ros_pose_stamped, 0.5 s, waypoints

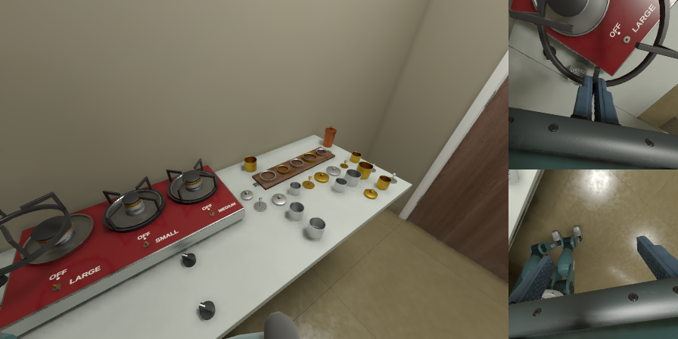R 358 -400 384, 0 0 -100, 0 -100 0, 110. L 272 578 250, -1 0 -100, -48 -88 0, 5. Base. Camera 116 9 567, 79 8 -60, 11 -99 0
right_pose: {position: {x: 0.3578, y: -0.4003, z: 0.3841}, orientation: {x: -1.000, y: 0.001, z: 0.000, w: 0.001}}
right_gripper: {position: 0.1100}
left_pose: {position: {x: 0.2720, y: 0.5782, z: 0.2499}, orientation: {x: 0.969, y: -0.246, z: -0.004, w: 0.000}}
left_gripper: {position: 0.0054}
base: {forward: 0.0000, left: 0.0000, turn_left: 0.000}

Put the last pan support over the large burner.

right_pose: {position: {x: 0.3576, y: -0.4007, z: 0.3839}, orientation: {x: -1.000, y: 0.001, z: 0.000, w: 0.001}}
left_pose: {position: {x: 0.3374, y: 0.5974, z: 0.1618}, orientation: {x: 0.999, y: -0.053, z: 0.002, w: -0.003}}
left_gripper: {position: 0.0004}
base: {forward: 0.0001, left: -0.0002, turn_left: 0.000}
